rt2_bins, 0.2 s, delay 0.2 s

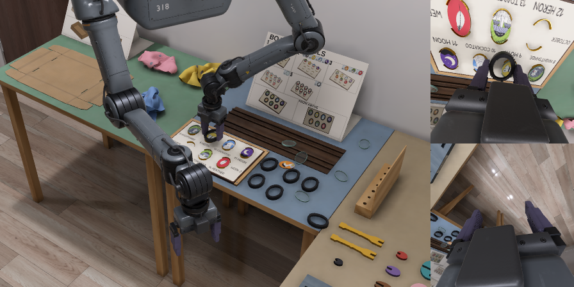R 537 -183 247, 0 0 -100, 0 -100 0, 94. L -57 139 62, 0 1 -100, -87 -50 0, 53. Base. Camera 1437 -554 1361, -70 33 -63, 43 90 0

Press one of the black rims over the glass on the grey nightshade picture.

0 128 128 128 128 128 128 0 102 122 124 128 128 128 142 128 128 128
